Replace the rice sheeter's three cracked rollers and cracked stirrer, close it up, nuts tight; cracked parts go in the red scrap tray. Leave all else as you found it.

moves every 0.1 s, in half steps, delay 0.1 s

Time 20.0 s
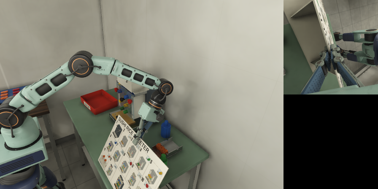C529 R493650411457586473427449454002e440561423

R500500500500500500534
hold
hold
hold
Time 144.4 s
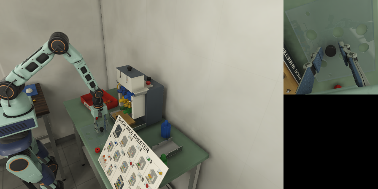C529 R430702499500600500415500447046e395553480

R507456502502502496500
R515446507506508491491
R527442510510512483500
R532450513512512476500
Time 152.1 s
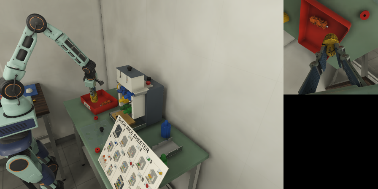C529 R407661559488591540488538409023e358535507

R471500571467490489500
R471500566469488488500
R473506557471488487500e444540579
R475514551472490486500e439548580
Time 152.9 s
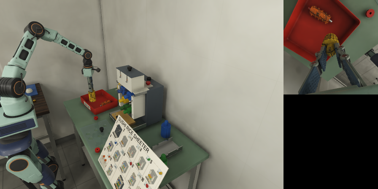C529 R397670581500600501504501400023e339553537

R500552500
R500536497
R499520498
hold
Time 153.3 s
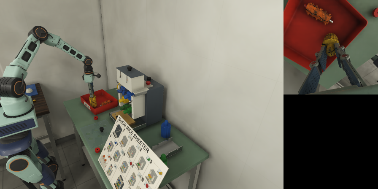C529 R397681581500600501504501400023e341557540

R500500500
hold
R500500500
hold
R500500500497500500521
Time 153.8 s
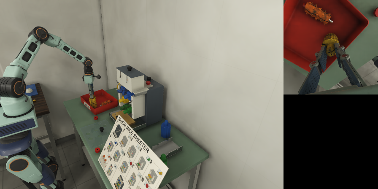C529 R397681581500600501504501400023e341557540

hold
hold
hold
hold
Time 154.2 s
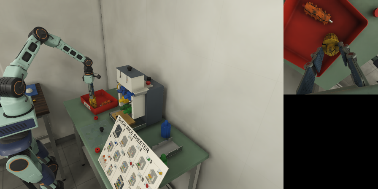C529 R397681581501600500504500400044e340557541

hold
R500498500
R500490500
R502480499
R504464502502496499500
R512448509505494496506
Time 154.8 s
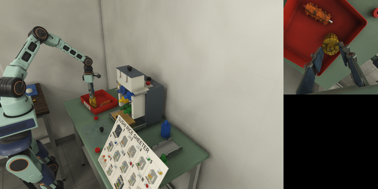C529 R397678581501600500504500400044e340555539

R525440521508488491500e485478486
R542442534512480486500e486486491
R554450552516472481500e501490492
R560460565519466479500
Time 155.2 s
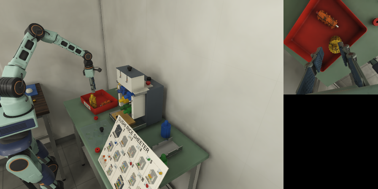C529 R404666586508599508516506402044e338551536

R558474572519464479500
R557486580519464479500
R552498584518464477500
R550506588518462474500
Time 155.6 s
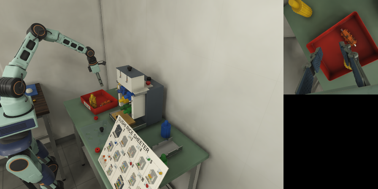C529 R415661600518596522540514409050e342552536

R549514586519464471500
R552520584517468470500
R558524582516474468500
R564522580517478465500
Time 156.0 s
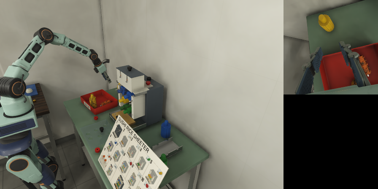C529 R426663619528587539565513425050e350559539

R566520576518486467500
R564516570517492470500
R553518558514496475500
R539520543513498481500
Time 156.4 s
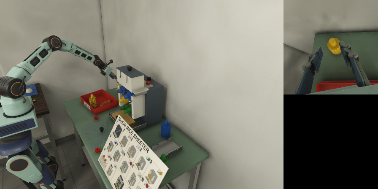C529 R441668637544572553576502435050e359575544

R522520526509498488500
R510516510
R502508503
R498506501
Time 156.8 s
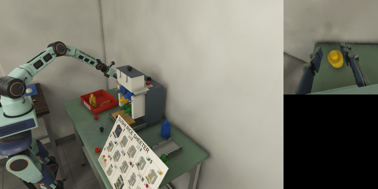C529 R446671641548567557577500436050e362579545

hold
hold
R500508500
R502516499
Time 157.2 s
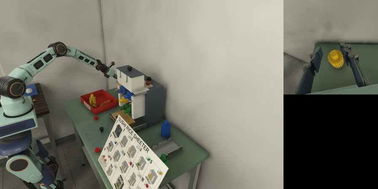C529 R446671642548567557577500436050e362580545

R502528499
R502534499
R502536499
R502532499
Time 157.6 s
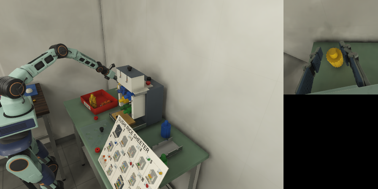C529 R446677641548567557577500436050e364583545

R501520502
R500512500499500498500
hold
hold
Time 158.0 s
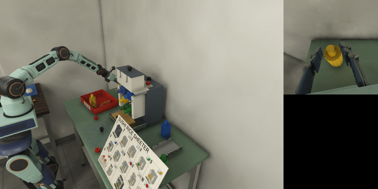C529 R446682641548567557577499436050e365586546

R500500500500500500460
R500500500500500500460
R500500500500500500460
hold
hold
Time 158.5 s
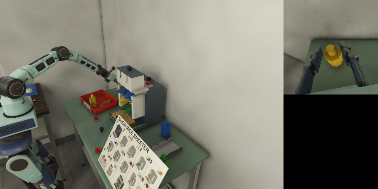C529 R446682641548567557577499436047e365586546

R500500500500500500460
R500500500500500500463
hold
hold
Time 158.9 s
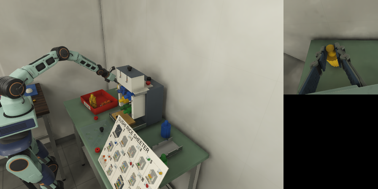C529 R446682641548567557577499436023e365586546

hold
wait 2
R500492500
R500482500
R498464497503502500500
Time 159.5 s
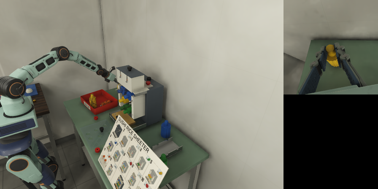C529 R446682641548567557577499436023e365586546

R493452490504504499500
R482444476508508501500
R470444463514514502500
R461448444520522503500e497412455
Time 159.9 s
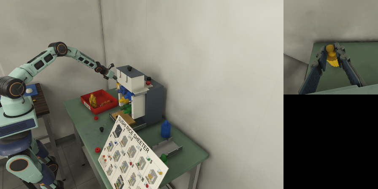C529 R443671638551564558573503432023e364571540

R452452431522524503500
R449456424522528503500
R454460417522530503500
R455464416524532505500
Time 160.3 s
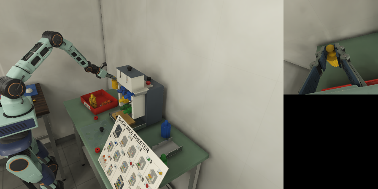C529 R433661623561555557559516421023e362555530

R460466412524534505500
R465468409522536503500
R468474407523536501500
R472480404524538502500
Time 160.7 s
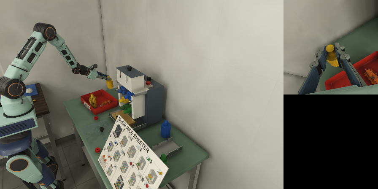C529 R425654606571548551541531414023e359547525

R473484403524540502500
R475488402523540501500
R478492399524542499500
R484498400526542498500
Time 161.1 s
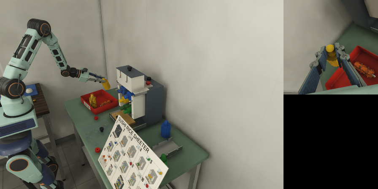C529 R418650582584540535513548413023e353542522

R486502401526542498500
R488508399526542495500
R489512401526542495500
R492518402528542494500
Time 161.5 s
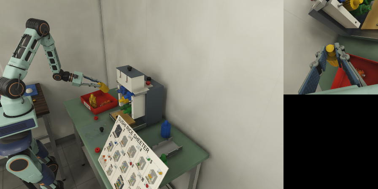C529 R415650564592534518492563422023e352543523

R495520399530542493500
R500524398533540491500
R502526399536538491500
R510530398537538490500
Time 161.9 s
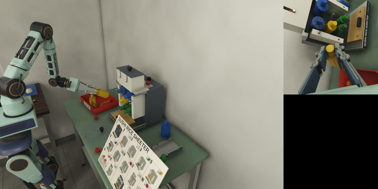C529 R414655540596527495475581447023e355551530

R513530403537536490500
R522532405539534489500
R531530407542530489500
R542526412546524488500
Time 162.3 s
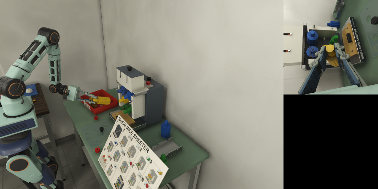C529 R418661519595523478472594479023e364559533

R551522418549520489500
R562516429548514492500
R569508442546510496500
R566502461538506497500
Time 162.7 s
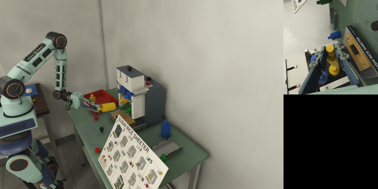C529 R428665504593524474478597512023e373561528

R556498481526502498500
R539498499513500498500
R524498505506500498500
hold
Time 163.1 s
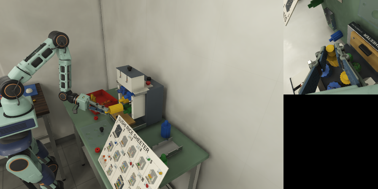C529 R441666499593528477480592532023e379558519

R501498502
hold
hold
R505498504
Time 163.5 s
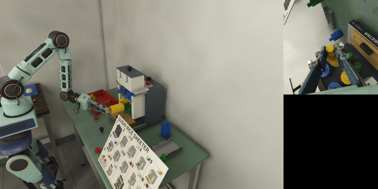C529 R441666499593528477480592533023e379558519

R510498507500498500500
R517496513
R523496515
R530496520500500500500
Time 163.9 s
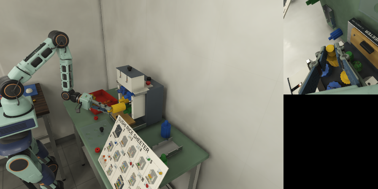C529 R445665501593529478479592532023e379557518

R534498522
R531498522
R525500517
R518500511
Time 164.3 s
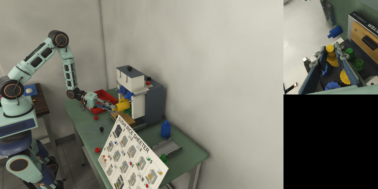C529 R451665506593529478479592532023e380557518

R512500509
R506498505
hold
hold
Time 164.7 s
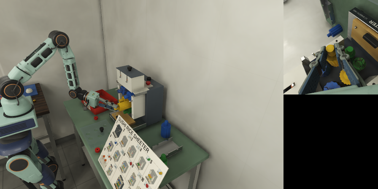C529 R453665507593529478479592532023e380557518

hold
R509500506
R519500513
R534500522
R543498528
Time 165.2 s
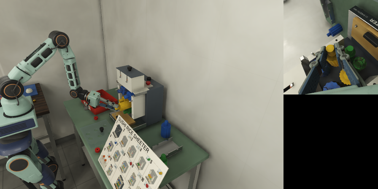C529 R456665509593529478479592532023e381558518

R545498531
R543498528
R535498524
R526500518
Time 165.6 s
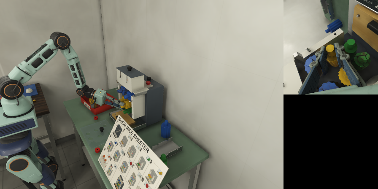C529 R465665514593529477479592532023e382559518

R516498511
R509498508
R504498505
hold
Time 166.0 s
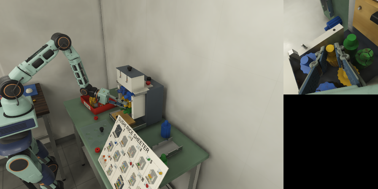C529 R469665516593529477479592532023e383560518

hold
R500500500
hold
hold
hold
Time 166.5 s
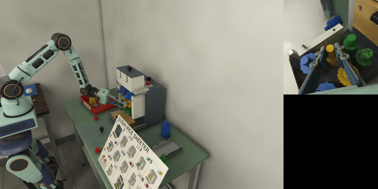C529 R469665516593529478479592532023e383561518

R501500502500500500514
hold
hold
hold
R496500498
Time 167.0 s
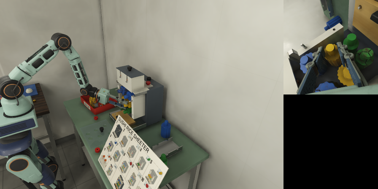C529 R469665517593529478479592532037e383561518

R491500494
R480498490498500501500
R466498481496498501500
R456494478486494501500
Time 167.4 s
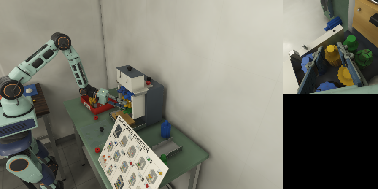C529 R467665515593529478479592532037e382560518

R456490480472490503500
R462484488458486504500
R470482497445482503500
R475482503436478505500
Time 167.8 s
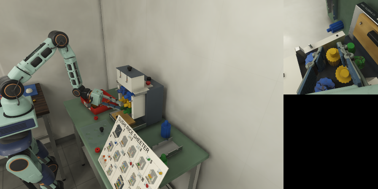C529 R457662512594526480475597506037e377557521

R479488505434476504500
R481492504434476504500
R482500503434476501500
R485504503436474500500
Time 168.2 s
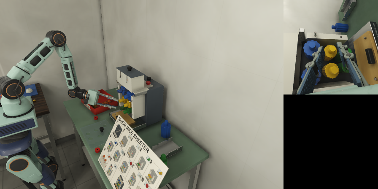C529 R452660513597521486475586455037e372559528

R488510504437474499500
R491514504437474499500
R492518503438472496500
R495520504441472494500
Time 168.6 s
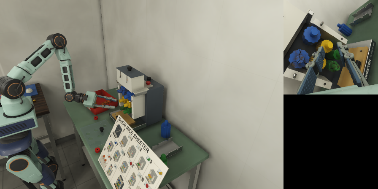C529 R450662513599516495486559421037e370565533

R496522505444472492500
R498524507443470490500
R500526507446470488500
R503526508448472486500
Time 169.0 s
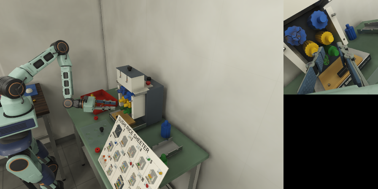C529 R449667515599511513511514402037e368583543

R503526510450472482500
R504526512453472480500
R505526514452472478500
R506528515452472476500
